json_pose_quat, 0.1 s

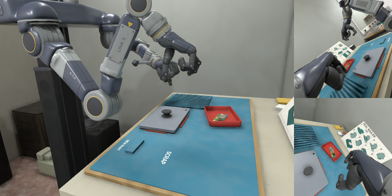R 527 -124 1020, 1 1 -100, 85 53 1, 24, tips 17 19 106, 16 74 107, 6 43 74, -10 40 66, -21 39 59. L 419 106 950, 47 -40 -79, -60 51 -61, 0, tips 21 -44 80, 17 -48 124, 6 -44 75, -10 -40 66, -22 -39 60. Base. Camera 683 -716 1140, -40 87 -28, 91 40 -5
{"right": {"position": [0.527, -0.124, 1.020], "rotation": [0.002, 0.485, 0.874, 0.005], "gripper": 0.024, "thumb": [0.017, 0.019, 0.106], "index": [0.016, 0.074, 0.107], "middle": [0.006, 0.043, 0.074], "ring": [-0.010, 0.040, 0.066], "little": [-0.021, 0.039, 0.059]}, "left": {"position": [0.419, 0.106, 0.950], "rotation": [0.138, -0.398, 0.858, -0.294], "gripper": 0.000, "thumb": [0.021, -0.044, 0.080], "index": [0.017, -0.048, 0.124], "middle": [0.006, -0.044, 0.075], "ring": [-0.010, -0.040, 0.066], "little": [-0.022, -0.039, 0.060]}, "base": [0.000, 0.000, 0.000]}

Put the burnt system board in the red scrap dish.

{"right": {"position": [0.522, -0.131, 1.022], "rotation": [0.000, 0.498, 0.867, 0.000], "gripper": 0.025, "thumb": [0.016, 0.019, 0.106], "middle": [0.006, 0.044, 0.074]}, "left": {"thumb": [0.021, -0.045, 0.080], "index": [0.017, -0.047, 0.125], "ring": [-0.010, -0.041, 0.067]}}
